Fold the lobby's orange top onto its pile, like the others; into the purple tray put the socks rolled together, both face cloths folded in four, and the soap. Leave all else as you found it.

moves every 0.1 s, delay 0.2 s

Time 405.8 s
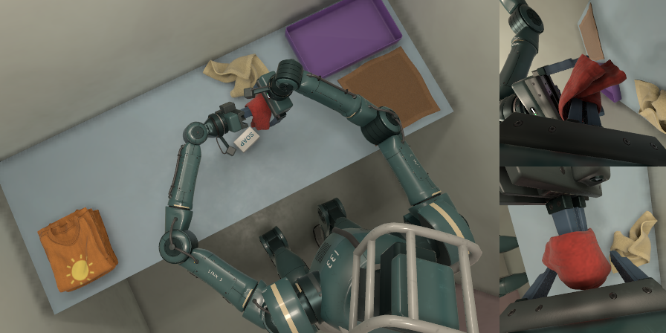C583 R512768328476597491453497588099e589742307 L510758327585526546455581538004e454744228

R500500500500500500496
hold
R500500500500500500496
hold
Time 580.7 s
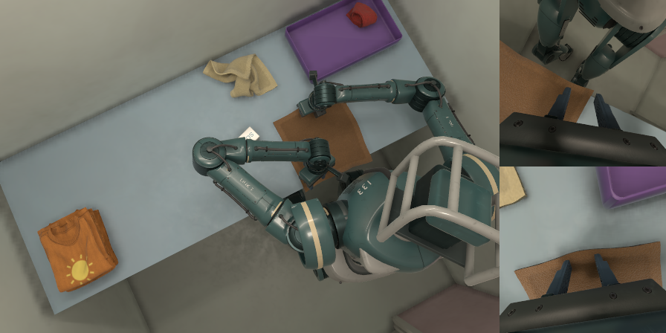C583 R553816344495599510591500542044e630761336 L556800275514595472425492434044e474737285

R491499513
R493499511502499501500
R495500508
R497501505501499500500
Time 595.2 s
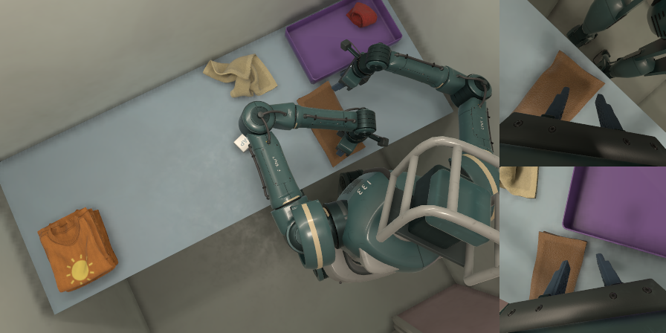C583 R578799360475597503552511585050e662757336 L578798304504599489448493415050e501731306

R504499494506485496500e501495501 L487499503502485493500
R505500494505485497500 L490500505502485494500
R505500493503485498500 L493500506501484496500
R504502490501484499500 L494501507500484497500
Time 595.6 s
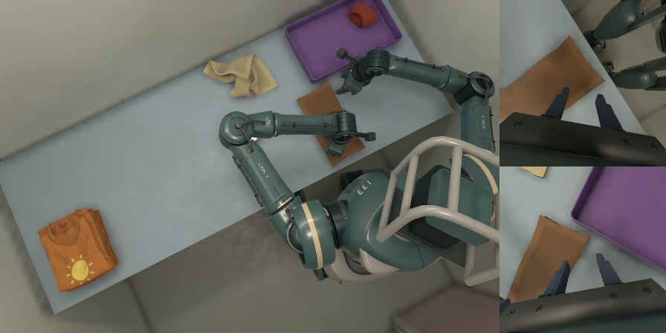C583 R580799357479598506532501595050e663754337 L572798305516599495468500405050e489732300

R503503488500484499500 L494503508500484498500
R503504486500484500500 L493504509500484498500e489502492
R503505484500484500500 L493505510500484497500e491501492
R503506482500483500500 L493506510501483497500
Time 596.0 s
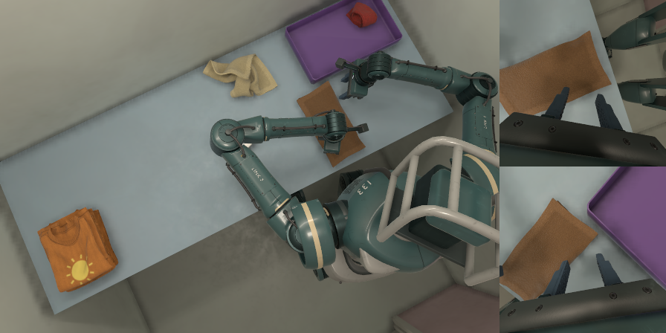C583 R581800352479598502508500600050e665755336 L569799309521598499492501400050e484734296

R503507481500483500500 L493508510501483498500
R503508480500484500500 L493509511500484498500
R503509479500484500500 L493510512500484498500
R503510478500484500500 L493510513500484497500
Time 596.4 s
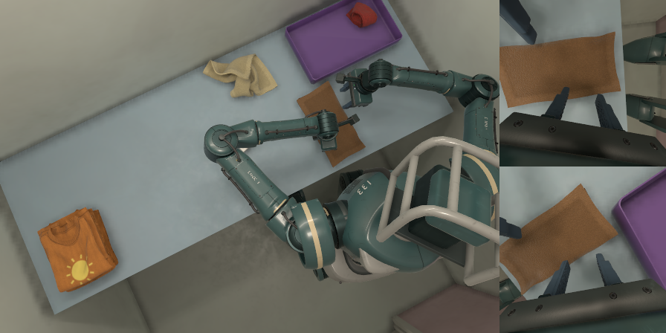C583 R583803344479598497483500599050e667756335 L566802313524597505517501401050e481736293

R503509479500485500500 L494510512501485497500
R503508481500487500500 L495510510501487498500
R503507484500490499500 L496508508500490499500
R502506489500492499500 L497506506500492499500
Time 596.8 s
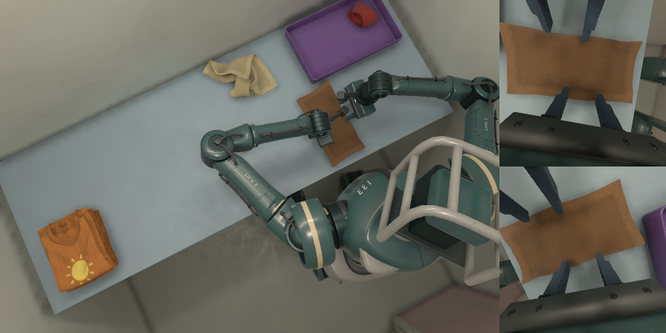C583 R584807335481598492461500592050e669758334 L563806318526596511539500408050e478740290

R500503495 L498503504
R500501498
hold
hold
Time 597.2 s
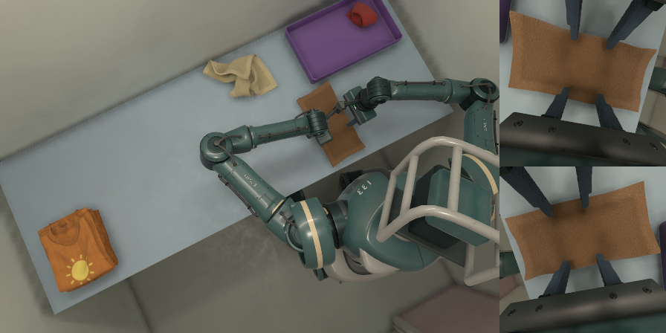C583 R584808332482598491455500589050e668759334 L562808320526596513545500411050e478741289

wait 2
R500503500 L500503501
R499507499500500501500 L500507502
R499510498 L501508502
R500510498 L501508501
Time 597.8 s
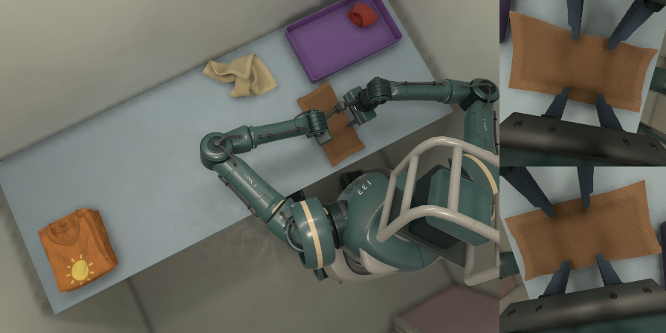C583 R584810332482598491455500589050e669760333 L562809321526596513545500411050e478742290

R500509498 L500508501
R500508499 L500507502
R500505500 L500504502
R500502500
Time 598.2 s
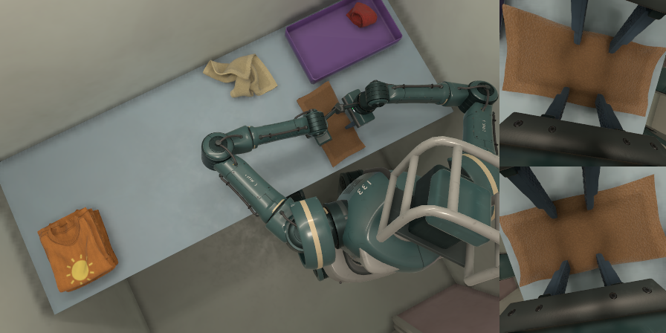C583 R584814331481598491455500589050e669762333 L563813321526596513545500411050e479744290

L500501500
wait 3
R500501500 L500501500
R499502500 L501502500
hold
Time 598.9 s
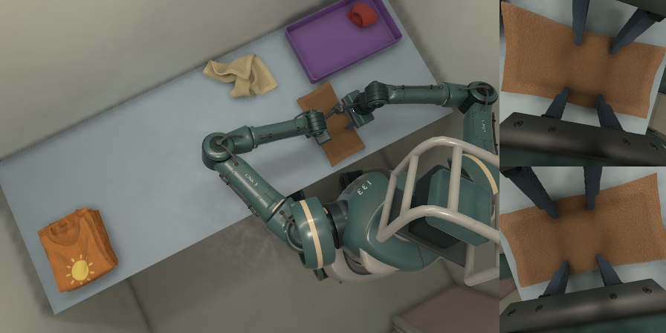C583 R584814331481598491455500589050e669762332 L563813321526596513545500411050e479744290

R500502500
R500502500 L500502500
hold
R500502500
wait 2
R500502500499500500500 L500502500
R500503500 L500503500
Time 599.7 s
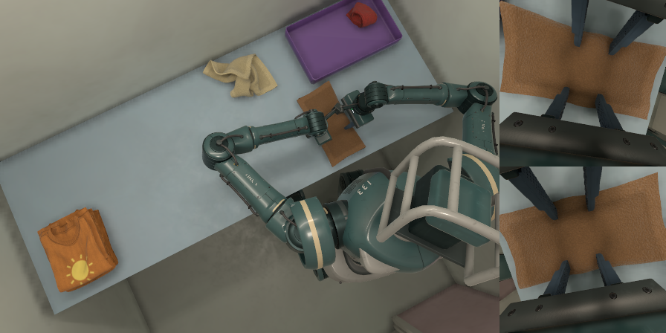C583 R584815331481598491455500589050e669762332 L563813321526596513545500411049e479744290

hold
R500503500499500500500
hold
hold
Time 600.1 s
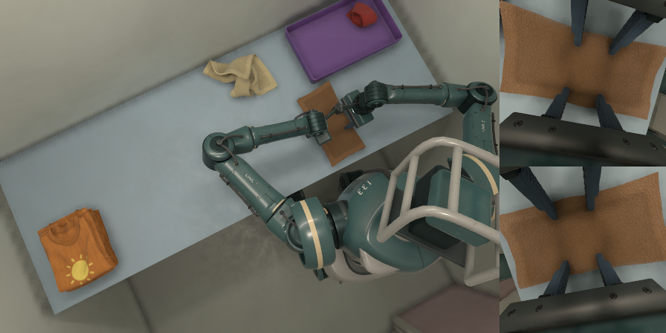C583 R584815331481598490455501589050e669762332 L563813321526596513545500411049e479744290

L501503501
hold
L500503500
hold
hold
